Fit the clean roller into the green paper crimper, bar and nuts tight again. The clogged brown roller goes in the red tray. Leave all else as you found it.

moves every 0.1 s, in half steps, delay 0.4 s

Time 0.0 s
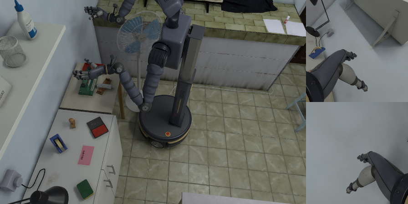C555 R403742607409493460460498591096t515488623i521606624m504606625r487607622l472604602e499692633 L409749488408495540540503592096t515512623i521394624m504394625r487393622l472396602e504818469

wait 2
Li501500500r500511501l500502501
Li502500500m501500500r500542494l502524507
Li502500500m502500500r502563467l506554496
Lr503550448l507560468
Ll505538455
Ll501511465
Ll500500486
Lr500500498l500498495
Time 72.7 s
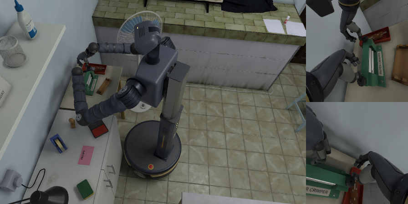C555 R389825564499600500404500527021t513533623i524570625m506570625r490540565l479539559e487795580 L391825524500600500541500409022t518468623i524430626m506431625r490460566l479460559e416794426

R501502466t506491502 L476502475t494509501
R488502467t509495501 L466502484t491508500
R475502473t511501500 L460502497t489504500
R469504489t510506500 L465502513t488496499
R470504505t506509499 L479500526t491490499
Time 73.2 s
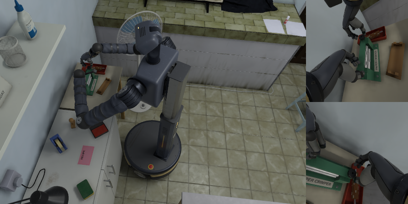C555 R393825560500600500404500527036t507519624i524570625m506570625r490540565l479539559e490797580 L392825519500600500541500409031t524477625i524430626m506431625r490460566l479460559e417794420

R480502520t502509499 L497500533t496489499
R490500528t499508499 L514498532t500489499
R502498532t497507499 L525498524t505490499
R515500533t494504500 L530500514t507494500
R525502524t492499501e522500524 L534500501t511498500
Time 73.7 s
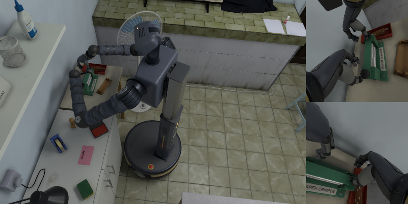C555 R386826558500600500404500526033t522522624i524570625m506570625r490540565l479539559e485795577 L385826522500600499542499409035t506480624i524430626m506431625r490460566l479460559e415793424

R535504513t491494501 L533500488t511504501
R534504497t493489502 L520500475t508508502
R526504478t496487502 L501502466t504510502
R520502468t499488502 L492502462t500510502
R520502468t503490502 L492502462t497510502
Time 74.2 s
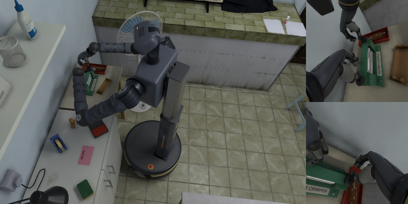C555 R389825564499600500404499527020t515535622i524570625m506570625r490540565l479539559e488795581 L392825524500600500541500409021t515467622i524430626m506431625r490460566l479460559e416795425

R518500476t507495501 L494500468t493508502
R510500486t506499500 L495500482t492505501
R503500498t503504499 Lt496500500
Lt498497499l500501501
R502500503t500504500
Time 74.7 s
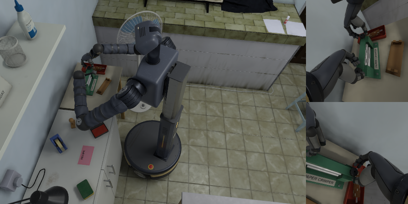C555 R395825558500600500404500527036t512519625i524570625m506570625r490540565l479539559e492797581 L392825515500600500541500409033t519479625i524430626m506431625r490460566l479460559e417794417

Lt500497500
L500500500t500499500
hold
hold
R484502498t500497500i500503500m500503500 L489500509
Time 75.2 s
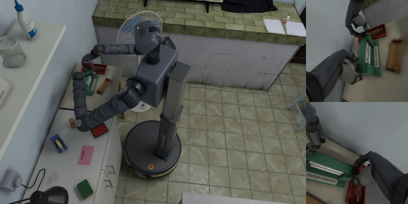C555 R396825558500600500404500527031t515523624i524570625m506570625r490540565l479539559e492798582 L392825515500600500541500409031t515477624i524430626m506431625r490460566l479461560e417794417

R468502495 L479502516
R466500491i500502500 L473502517
R471502488 L472502516t499494499
R472502497t501508499 L478502521t499490499
R474502507t500510499 L488502529t501488499
R480502518t499510499 L504500531t503488499
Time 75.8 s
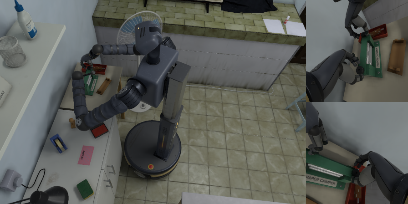C555 R392826557500600500404500526042t514515625i524572625m506572625r490540565l479539559e488796579 L389825517500600499541499409037t516483625i524430626m506431625r490460566l479461560e416794420

R487500528t498508499 L515500531t506489499
R492500539t496505499 L527500523t507493499
R497500547 L532500513t507499500
R518500538t495498500 L531502499t506503501
R536498519500498500500t499496501 L523502485500498500500t503505501
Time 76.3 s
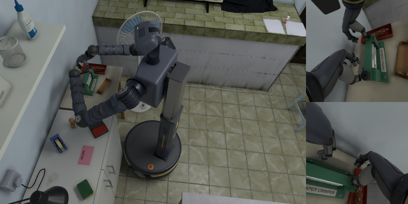C555 R385826558500600500404500526033t518525624i524572625m506573625r490540565l479539559e484795577 L386826523500600500541500409026t511471623i524430626m506431625r490460566l479461560e416794426

R543500496500488500500t501495501 L512500475500488500500t500506501
R541500475500476500500 L500500471500476500500t498507501
R531498463500468500500 L485502469500468500500t496509501
R520496461500464500500t500501500e513494516 L478502469500462500500t494511501i500499499m500498500
R510498475499462498500t500506499i500498500m500498500r500501500 L488500470500460500500t491510501i500499500
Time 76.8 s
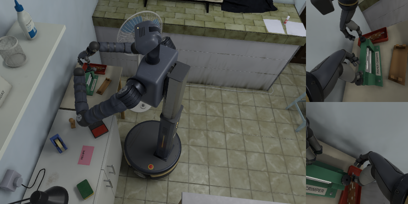C555 R390826566500600500403500525033t514524624i524572625m506573625r490540565l479539559e490795582 L392826523500600500543500410023t520469623i524430626m506431625r490460566l479461560e417796424

R501500490499464498500t500503500i500497500m500497500r500501501 L502498475498462501500t489504501i500505500m500504500
R497502499500478500500t500504500i500495500m500495500 L507500486498478501500t494500500i500504500
Rt500498500i500495500m500495500 Li500506500m500505500
Rt500499500i500495500m500495500 Lt501492499i499503499m500501499
R500500500500508500500t501508498i499497499m500497499r500500499 L500502500500506500500t502478495i499509497m500507497r500499498l500499498
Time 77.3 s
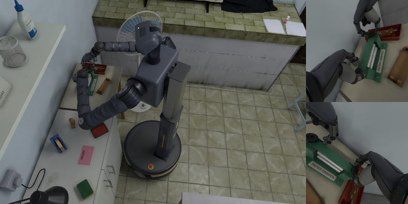C555 R396825558500600500400500490030t515526624i524571625m506571625r490540566l479539559e494794586 L391826515500600500572500430035t515480625i524430626m506430625r490460566l479461560e420799421

R500502500500544500500t502525493i498490497m499490496r500500497l500500498 L501502502499544498500t504464487i498517494m499515493r500500497l501500497
R502500499500576500500t504539484i497483494m499484492 L502500499500576500500t505459480i497522492m499519491r500500497l501500497
R500498500500558500500t505539482i498481493m499482492r500500497l501500497 L500498500503558501500t504461481i497521492r500500497l501499497
R500500500500524500500t505537483i498480493r500500497 L501498502502524499500t503463483i497522492m500519492r500500497l501499497e492484491
Rt505534485i498482494m500483493r500500497l501501498 Lt500467486i497521493m500517493r500500497
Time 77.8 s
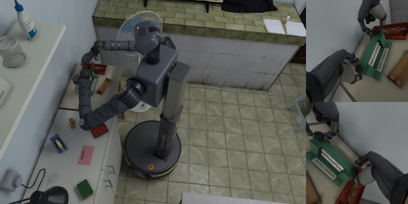C555 R396826558500600500400500501023t515527624i523565625m506565625r490541565l479539559e494795585 L392826515500600499564499423021t516472623i524435625m506436624r490460564l479461558e419797419

R499500498t504529489i497486496m500487495r500500497l500500498 Lt499472489i497516495m500513494r500500497l500500498
Rt503524492i497489497m500489496r500500497l500500498 L503500501t498478492i497512496m500510496l500500498
R499500498t502519494i498492497m499492497l500500498 Lt497485495i498509497m500506497r500499497l500500498
Rt502514496i499494498m500494498r500501497l500501498 Lt496490497i499507498m500504498l500499498
Rt502511497i499495498m500496498l500501498 Lt496492498i499506499m500503499
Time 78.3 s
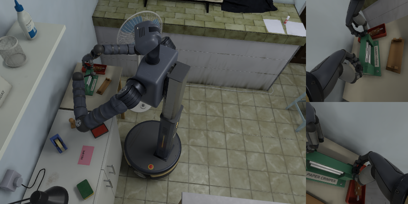C555 R396826558500600500404500527020t515529624i525564625m506565625r490540561l479540555e492797582 L391826515500600500541500409020t518471624i525436625m506437625r490460560l479460554e417793416

R500500500500506500500m500495498 L503500501500506500500i499507498r499499499
R499500498500538500500t502513497i499493499m500493498r499501499l500501499 L502500499500538500500t497486496i499509497m501506498l500499499
R499500498500570500500t503519494i499490497m500491496 L502500499500572500500t498481494i499511496m501508496r500498499
R499500498500586500500t503523493i498488497m499489496r499501499 L502500499500588500500t499478493i498512496m500510496
R499500498500590500500i498490497m499490496r500501499 L502500499500590500500t498476492i498513496
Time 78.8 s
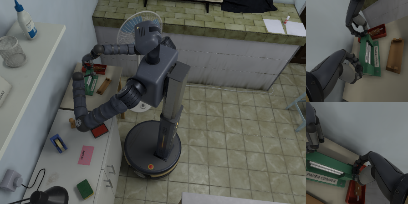C555 R396826558500600500404500528022t514528624i524565625m506566625r491541557l479541552e492798581 L391826515500600500540500408022t516473624i524435625m505436625r490459557l479459551e417793416

R499500498502590499500t504522493e445494433 L503500501500592500500t497475491i498515495m500511496
R502500499502584499500t503516496i499493498m500493498 L504500499500586500500t495481494i499512497m500508497
R502498499502554499500t502505499i500497499m500497499 L503498498502554499500t496494498i500504499m500502499
R502496499t501499500i500501500m500500499 L503498498499522498500t497501500i500499500m500498500
Rt502498500i500502500m500501500 L506496498t496503500i500498500m501496500
